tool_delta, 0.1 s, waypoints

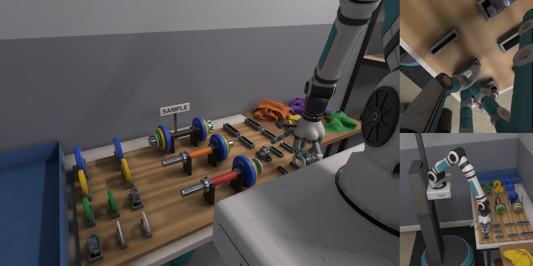R 370 483 683, 0 100 0, 88 0 47, 1, tips 0 -7 146, 106 -34 136, 5 7 147, -6 7 147, -108 -35 133. Base. Camera 561, 1 50 87, 100 -1 0

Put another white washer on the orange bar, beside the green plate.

R505491470502500500524t500529476i494501504m483478478r517477477l507503506 B500500499
